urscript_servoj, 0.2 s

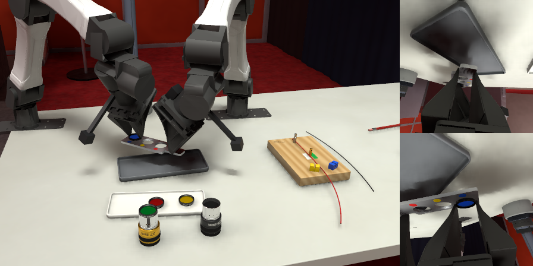R joints 44 26 88 74 56 -101, 279 -4 61, -46 33 -82, -60 -80 1, 30. L joints 25 24 93 71 52 -105, 349 87 54, -36 -52 -78, 81 -59 1, 23. Camera 1130 14 472, -89 14 -44, 15 99 1
servoj([0.7693, 0.4528, 1.5285, 1.2836, 0.9727, -1.7671]) # right
rq_move(152) # right
servoj([0.4326, 0.4257, 1.6176, 1.2433, 0.9023, -1.8250]) # left
rq_move(177) # left

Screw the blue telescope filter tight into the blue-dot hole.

servoj([0.7704, 0.3000, 1.7379, 0.9836, 0.9778, -1.3328]) # right
rq_move(161) # right
servoj([0.4326, 0.4257, 1.6176, 1.2432, 0.9001, -1.8250]) # left
rq_move(211) # left
